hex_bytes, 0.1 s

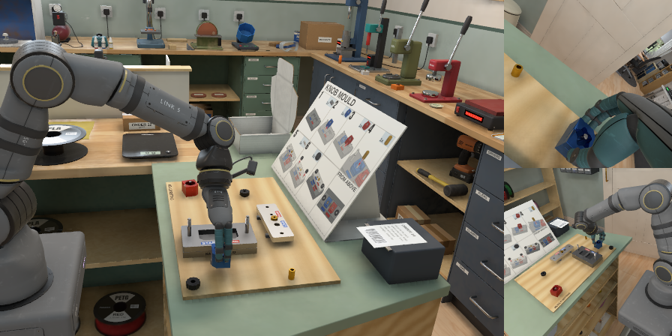R -30 478 733, 1 100 1, 12 1 -99, 34, tips 13 17 104, 20 63 105, 5 63 105. Base. Camera 1398, 2 39 92, 100 -5 0

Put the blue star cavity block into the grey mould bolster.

7BC6D07ED8058067CAC257F37BD81B7F982580E80682380E800800800
